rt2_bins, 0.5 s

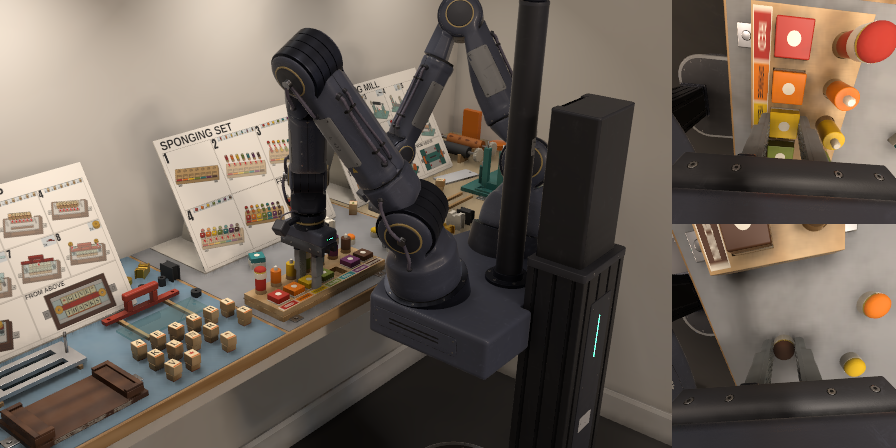R 308 -66 17, 0 -1 -100, 100 -8 0, 24. L 299 218 38, 0 0 -100, 100 1 0, 31. Base. Camera -777 1362 840, 61 -69 -40, -75 -66 1

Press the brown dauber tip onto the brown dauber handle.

0 128 128 128 128 128 128 255 128 128 128 128 128 128 149 128 128 128
